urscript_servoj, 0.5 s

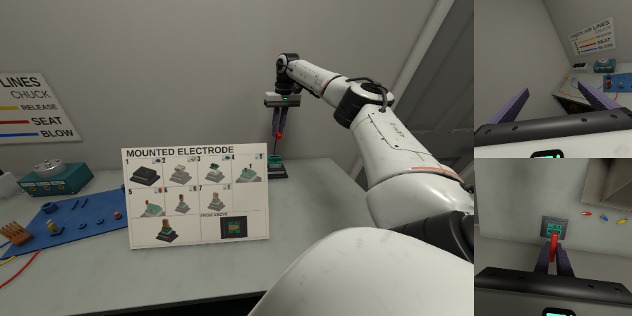R joints 112 59 -102 42 -88 103 -162, 487 -607 1081, 0 0 -100, 59 81 0, 15. L joints 9 74 60 129 -110 94 7, 398 491 1341, 94 21 -26, 11 -93 -34, 128. Torso joints 386. Base. Head -42 34. Camera 136 -59 1374, 62 -55 -56, -67 -74 0
servoj([1.9479, 1.0317, -1.7725, 0.7332, -1.5364, 1.7954, -2.8226]) # right
rq_move(225) # right
servoj([0.1509, 1.2835, 1.0399, 2.2529, -1.9284, 1.6379, 0.1204]) # left
rq_move(0) # left
set_torso([0.386])
set_base([0.000, 0.000, 0.0000])
set_head([-0.7316, 0.5926])

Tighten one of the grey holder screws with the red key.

servoj([1.9351, 1.0340, -1.7526, 0.7354, -1.5478, 1.7967, -2.0037]) # right
rq_move(255) # right
set_base([0.000, 0.000, -0.0001])
set_head([-0.7299, 0.5928])
